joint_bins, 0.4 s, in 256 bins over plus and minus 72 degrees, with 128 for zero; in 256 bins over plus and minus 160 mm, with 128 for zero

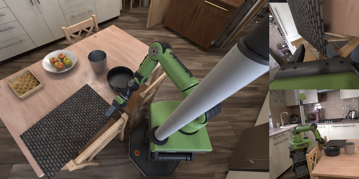R joints -29 75 23 111 -34 6 169, 94 410 804, -62 57 -54, 42 -34 -84, 66. Torso joints 208. Camera -185 323 1524, 54 -7 -84, 0 -100 8

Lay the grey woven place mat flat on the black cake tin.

137 128 132 137 114 124 124 179 128
